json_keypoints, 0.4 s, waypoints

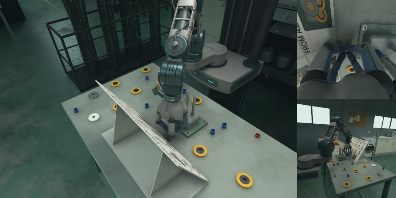R 542 211 895, 0 1 -100, -72 69 0, 15, tips 0 -16 157, 17 0 157, 0 18 157, -16 0 157. Base. Camera 894 598 1503, -41 -64 -65, -80 59 -6
{"arm": {"points": [541.8, 209.9, 1014.5, 554.8, 199.0, 894.5, 529.8, 222.9, 894.6], "thumb": [0.0, -16.1, 156.7], "index": [17.2, 0.0, 157.1], "middle": [0.0, 17.5, 156.9], "ring": [-16.2, 0.0, 157.0]}, "base": [0.0, 0.0, 0.000]}

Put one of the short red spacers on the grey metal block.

{"arm": {"points": [503.1, 199.4, 1153.6, 512.1, 193.6, 1033.6, 495.2, 205.1, 1033.5], "thumb": [0.0, -13.8, 155.8], "index": [13.3, 0.0, 155.5], "middle": [0.0, 13.6, 155.3], "ring": [-12.4, 0.0, 155.5]}, "base": [0.1, 0.0, 0.000]}
